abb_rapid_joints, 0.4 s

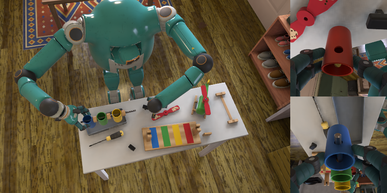R joints 49 66 -14 105 100 -97 -137, 441 -256 217, 0 48 -88, -100 1 0, 36, tips 0 -27 145, 12 27 146, -12 26 146. L joints 101 41 -101 95 -67 88 -53, 357 143 81, -44 29 -85, -52 -86 -3, 38, tips 0 27 145, 12 -28 147, -12 -27 146. Torso joints 467. Base. Camera 853 -122 1238, -42 15 -90, 23 97 6
T_ROB_R: MoveAbsJ [48.6,66.2,-13.6,104.8,100.5,-96.6,-136.7], vmax, fine, tool0;
T_ROB_R: g_MoveTo 36.1;
T_ROB_R: Set_thumb [0.0,-26.8,145.2];
T_ROB_R: Set_index [11.5,26.5,146.1];
T_ROB_R: Set_middle [-11.5,26.4,146.3];
T_ROB_L: MoveAbsJ [101.2,40.9,-101.5,94.8,-66.8,88.1,-52.8], vmax, fine, tool0;
T_ROB_L: g_MoveTo 37.7;
T_ROB_L: Set_thumb [0.0,27.4,144.8];
T_ROB_L: Set_index [11.5,-28.0,146.5];
T_ROB_L: Set_middle [-11.5,-26.8,146.3];
Set_torso [467.0];
Set_base [0.0,0.0,0.0];

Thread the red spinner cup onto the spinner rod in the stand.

T_ROB_R: MoveAbsJ [48.5,66.3,-13.3,104.8,100.8,-96.5,-136.8], vmax, fine, tool0;
T_ROB_R: g_MoveTo 21.3;
T_ROB_R: Set_thumb [0.0,7.8,129.3];
T_ROB_R: Set_index [11.5,1.4,138.9];
T_ROB_R: Set_middle [-11.5,-3.1,133.8];
T_ROB_L: MoveAbsJ [105.8,47.8,-99.2,99.0,-62.7,80.2,-27.4], vmax, fine, tool0;
T_ROB_L: g_MoveTo 22.7;
T_ROB_L: Set_thumb [0.0,6.2,137.3];
T_ROB_L: Set_index [11.5,-11.0,142.3];
T_ROB_L: Set_middle [-11.5,-10.7,142.2];
Set_base [0.0,-0.1,0.0];
